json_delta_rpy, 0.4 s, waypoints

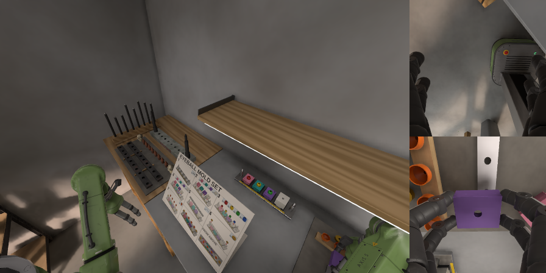R 298 -473 82, -1 -1 -100, -75 66 0, 53, tips 18 -34 146, 18 35 146, -18 35 146, -18 -35 146. L 370 379 137, 0 0 -100, 0 -100 0, 126, tips 18 74 147, 18 -74 147, -18 -74 147, -18 74 147. Base. Camera 119 6 751, 80 6 -59, 7 -100 0

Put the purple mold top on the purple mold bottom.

{"right": {"position": {"x": 121.6, "y": 82.2, "z": 3.8}, "rotation": {"roll": 0.3, "pitch": -0.5, "yaw": 0.0}, "grip": 0.30, "thumb": {"thumb_x": 0.0, "thumb_y": 9.7, "thumb_z": -2.0}, "index": {"index_x": 0.0, "index_y": -13.1, "index_z": -2.8}, "middle": {"middle_x": 0.0, "middle_y": -13.0, "middle_z": -2.0}, "ring": {"ring_x": 0.0, "ring_y": 12.9, "ring_z": -1.9}}, "left": {"position": {"x": -0.1, "y": -0.1, "z": 0.0}}, "base": {"forward": -0.1, "left": 0.0, "turn_left": 0.0}}
